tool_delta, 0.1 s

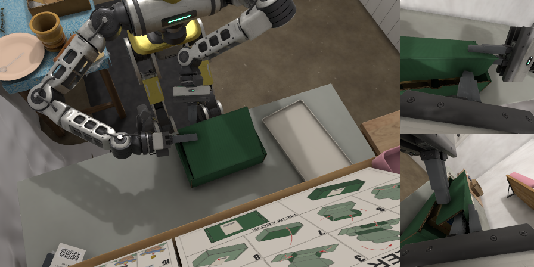R -15 900 413, 98 11 18, 17 -91 -38, 8. L -15 922 463, 5 50 -87, -100 0 -6, 0. Base. Camera 1821, 1 90 43, 100 -1 0

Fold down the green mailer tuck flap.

R502489500498501492496 L493501499500500500500 B500500500
